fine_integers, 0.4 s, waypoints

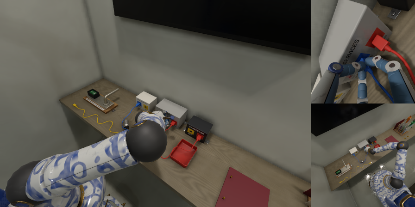R 655 -28 55, 77 2 -64, -64 -2 -77, 4, tips 0 -3 140, 13 5 144, -13 5 144. Base. Camera 127 -352 705, 61 46 -65, 62 -79 2
65549,-2793,5494,-17175,16695,-7912,422,0,-254,14012,1314,543,14447,-1256,515,14440,0,0,0

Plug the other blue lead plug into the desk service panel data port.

66312,-2735,5515,-17168,16717,-7911,411,0,556,13534,-1088,-618,12854,1156,-701,12850,11,-1,-1
